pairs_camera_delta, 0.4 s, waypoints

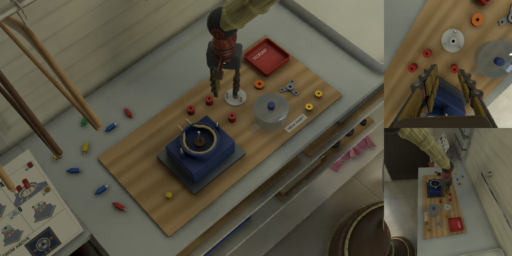R 99 -116 1764, 7 54 84, 98 12 -16, 40. Camera 1563, -7 -54 -84

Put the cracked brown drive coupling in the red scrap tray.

position x=-63 y=+72 z=-97 rotation rx=+2.2 ry=+15.6 rz=+24.0
